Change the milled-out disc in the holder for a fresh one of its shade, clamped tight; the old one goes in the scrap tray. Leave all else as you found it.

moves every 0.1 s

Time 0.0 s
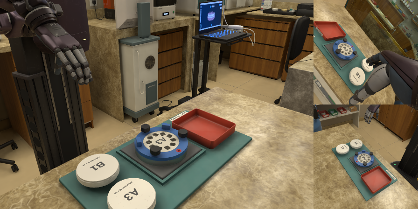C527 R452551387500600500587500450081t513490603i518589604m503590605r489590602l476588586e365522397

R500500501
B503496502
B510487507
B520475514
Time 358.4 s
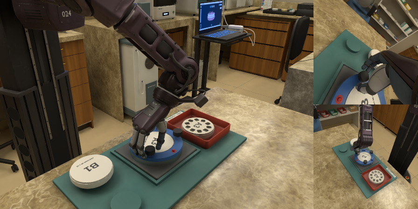C527 R497592369500600501422500438033t512517604i520562605m506562605r492534551l482532548e466504381

R500499501500454499500
R499499501500449500500r500500502l500500501
R499499501500448500500r500500502l500500501e482489481
R499500501500448500500t501500500e469503469
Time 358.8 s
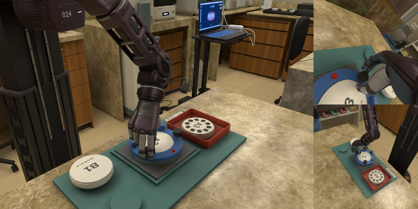C527 R497592369499600501485501401033t512517604i520562605m506562605r492534554l482532549e462496376

R500500501500449500500r500500502e459514463
R500500501500449499500l500501501
R500499501500449499500
R500499502500448499500
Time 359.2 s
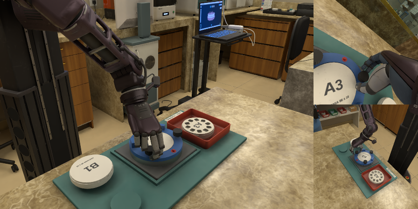C527 R497592370499600501556501417033t513517604i520562605m506562605r492534555l482533550e447499364

R500499501500448499500
R499499500500448500500
R499499499500449500500
R499500500500450500500e464515485
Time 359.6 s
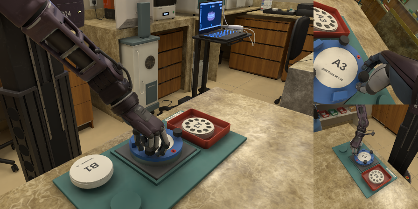C527 R496592370498600500598502478033t513517604i520562605m506562605r492534556l482533550e435497358

R500500499500460499500
R501498497500479498500
hold
hold
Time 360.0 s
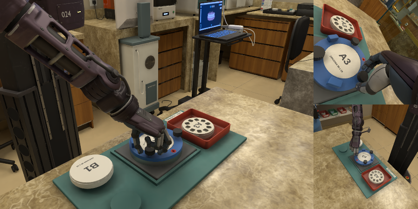C527 R497592369500600500600500506033t513517604i520562605m506562605r492534556l482533550e430499356

R500500501
hold
hold
hold
Rt500504500i500495500m500495500
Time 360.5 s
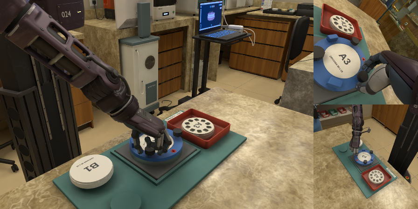C527 R497592369500600500600500505033t513517604i520562605m506562605r492534556l482533550e430499356

hold
R499499500t500504500i500495500m500495500
Rt500504500i500494500m500495500
hold
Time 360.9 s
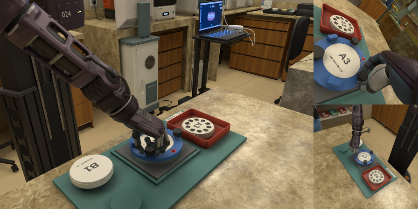C527 R497592369500600500600500505022t513521604i520556606m506556605r492534556l482533550e429499356

Rt499504500i499499500
Rt501517495i498491497m499492497r500500499l500500499
Rt504535483i497481492m499483491r500500497l500500498
R500500501500502500500t505537480i497479491m499482490
R501500503500518500500t504530486i497482493m499485493l501500498
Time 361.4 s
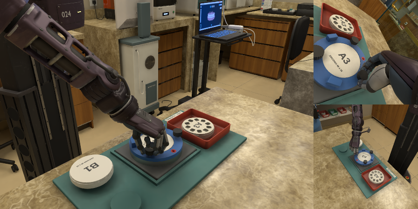C527 R497592369500600500600500504016t512524604i521554605m507552604r492534553l482533548e429499356

R500499503500538500500t504529487m497486494r500500498l501500498e480535496
R499499502500549500500t506531486i497484494r500500498
R499499500500553500500t509530488i497486495r500500498l500500498
R500499501500553500500t508526490i497486495m500490495r500500498l500500498e523516509
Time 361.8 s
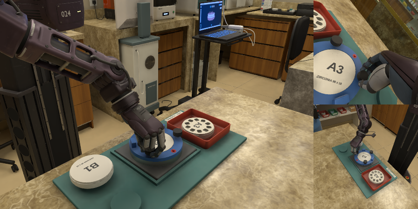C527 R496592369499600500583501445016t510524604i521553605m504551604r492534551l483533546e426511356

R501499501500553500500t507522493i498488496m501493497r500500498e532509512
R501500501499552500500t505518495i499490497m501495498r500500498l500500498e540501516
R501500502499552500500t504515496i499491498m501496499r499501498e547492521
R502500502499552500500t504513496i498493498m500498499l500501499e551481526
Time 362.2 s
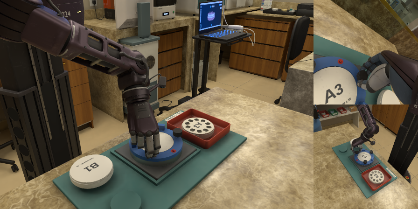C527 R496592369500600501522501403017t512523604i521553606m505551605r492534549l482533544e442512362

R502500501500552500500t504511497i498493498m500498499l500501499e550477530
R502500500500553500500t504510498r500501499e543480531
R501499500500553501500t504515496i498491497m500496498l500501499e536489530
R501499500500552501500t505523492i498488496m500492497r500501499l500501500e530497528
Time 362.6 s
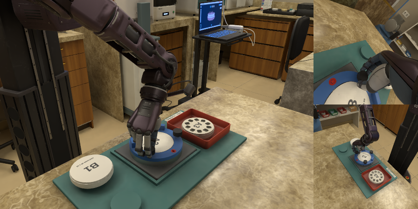C527 R496592369500600501450501414018t512522604i520553605m505552605r492535547l482534543e460504374

R502500500499550500500t506525490i498487495m500491496e524501526
R502499500499534499500t506526490i498486495
R502499499500514499500r500501500e506500507
Rm500490496
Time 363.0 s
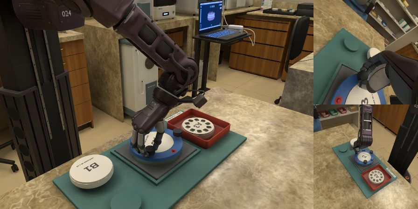C527 R496592370500600501415501447016t511524604i520553605m505552605r492536547l482535543e466504381

Rt507523492m500491497
Rt507520493i498488496m500493497
Rt504512497i499493498m500496498
Rt500501500i500499500m500499500
Rt500498500i500502500m500502500
Rt500497500i500504500m500504500
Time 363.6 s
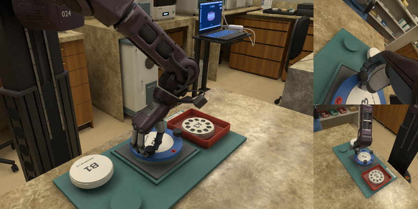C527 R496592369500600501415501447021t511521604i521555606m505554605r492536547l482535543e466504381

Rt501494500i500508500m500508500r500499501l500500501
Rt502494500i499507500m500509500r500499503l500499503
Rt501497500i499504500r500498505
Rm500502500r500499503l501498504
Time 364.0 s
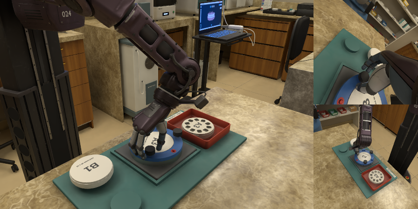C527 R497592369500600501415501447034t512516604i520562606m505563605r492535551l482534546e466504381

R499499502499491500500l500500502
R499499501499471500500r500500502l500500501
R499499501500455500500l500500501
R499499501500449500500
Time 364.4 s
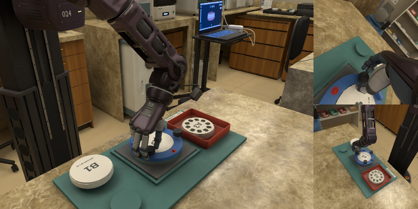C527 R497592369500600501447501415033t512516604i520562606m505562605r492534553l482534548e465500379

R499500502500448500500r500500502l500500501e484489483
R499500502500448500500l500500501e471502471
R500500501500448500500e460511464
R500499501500448500500r500500501
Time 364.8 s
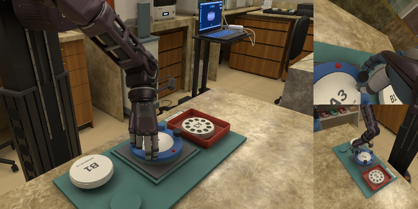C527 R496592369499600501520501402033t512516604i520562606m505562605r492534555l482533549e454499369

R500499501500449499500l501500501
R501499502500449499500
R500499501500449500500
R499499500500449500500l500499500
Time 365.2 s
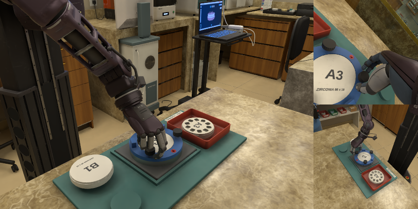C527 R497592370499600500582501442033t512516604i520562606m505562605r492534555l482533550e441497361

R499500499500449500500
R499500499500448500500e461516484
R500499499500458499500
R501498498500477498500
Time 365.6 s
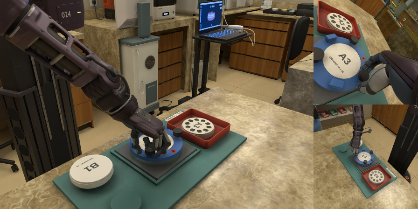C527 R496592369499600500600501503033t512516604i520562606m505562605r492534555l482532550e429500356

R502499500500493499500
R501499501
hold
hold
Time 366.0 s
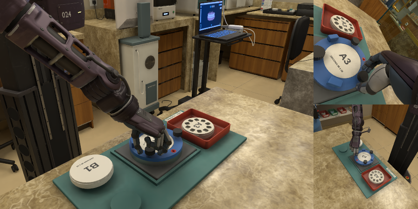C527 R497592369500600500600500506033t512516604i520562606m505562605r492534555l482532550e429499356

hold
hold
Rt500505500i500494500m500496500
Rm500495500
R501500501i500494500
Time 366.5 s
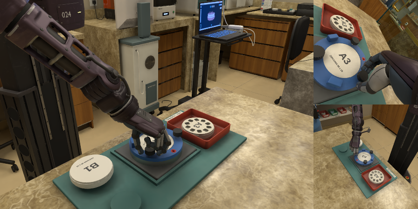C527 R497592369500600500600500505026t512520604i520558606m505559605r492534555l482532550e429499356

Rt500504500i500495500m500495500
Rt500504500m500495500
R500499501t501508498i499495498m500497499
Rt503528488i498485494m500489494r500500498l500501498
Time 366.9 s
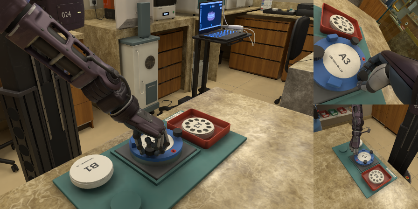C527 R497592369500600500600501505020t512521605i520554606m505554605r492534555l482532550e430499356

Rt506543475i497477489m499482489l501500498
R500499501500502500500t507542474i497476489m499482490r500500498l501500498
R501499502500519500500t508542475i497474488m501483492r500500498l501500498
R502499501500539500500t507540476m502485493r500500498e477536495
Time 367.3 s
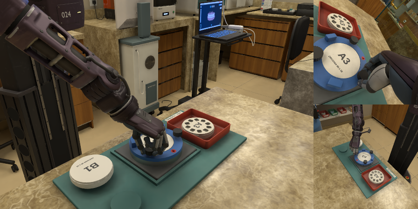C527 R497592369499600500600501495015t512524604i518554605m505550603r492534553l483533547e428501355

R501499502500550500500t505538479i499477490m500487494r500500498l500500498
R500499500500553500500t506533484i498482493m502491496r500500498l500500498
R501499501499552500500t505525490i499485495m502495498r500500498e523515509
R501499501499552500500t504517495i500489497m501498500r500500498l500501498e534508513
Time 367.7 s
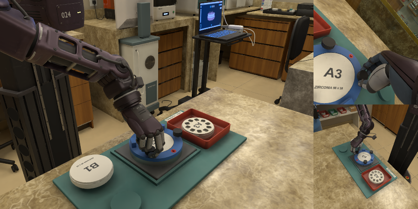C527 R496592369499600501571501430015t510524604i521553605m504551604r492534550l482533545e429513357

R502500501500552500500t503512497i498492498m501500500r500500498e540500516
R502500502500552500500t504509498i498494498m501501500r500500498e546489520
R502500502500552500500t505507498i499495498m500502500r500501498l500501499e552478526
R501499501499553500500t505508498m501500500e550475530
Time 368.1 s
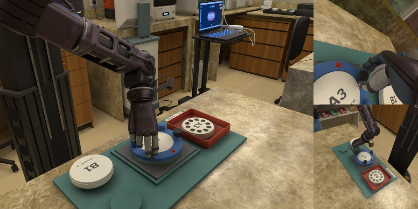C527 R496592369500600502505502400018t510523604i520553605m505554604r492534548l482534544e447509365

R501499500499553500500t506514497i498491498m500496499r499501500e543482531
R501499500499553501500t506524491i497487495m500490496l500500501e533490529
R500499500500553501500t508535483i496481492m499484493e529497528
R500499500500550500500t508534484i497482492m499486493r500501499l500501500e525499526
